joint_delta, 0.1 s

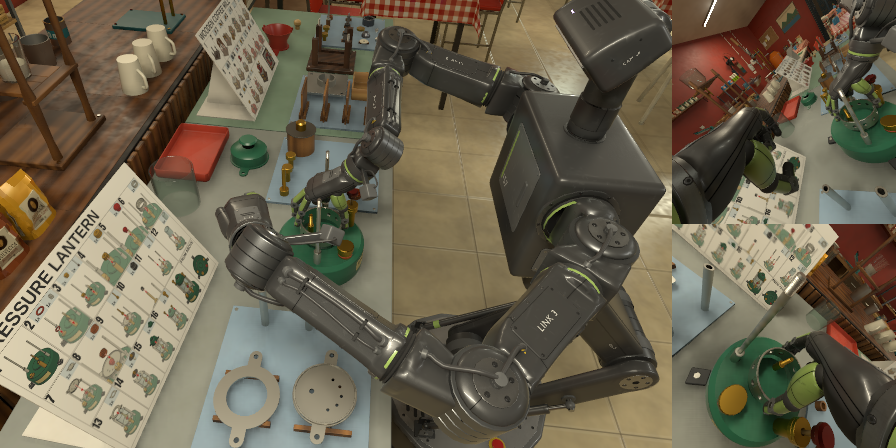R joints 101 18 -103 111 58 -81 98, 468 4 111, 1 0 -100, 100 1 1, 86, tips 15 -3 125, 24 99 126, 6 98 126, -10 43 56, -22 42 51. L joints 92 53 -78 80 129 -59 -47, 563 191 246, 14 -34 -93, -37 85 -37, 28, tips 16 -17 107, 16 -76 108, 6 -44 74, -10 -40 66, -21 -39 59. Torso joints 342. Base. Camera 408 705 808, 3 -71 -71, -99 -9 5

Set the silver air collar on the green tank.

R498500499502497499503485t500512501i499496501m500493500r501500500l500500500 L500500500500500500500501t500500500m500500499l499500500 B500500500
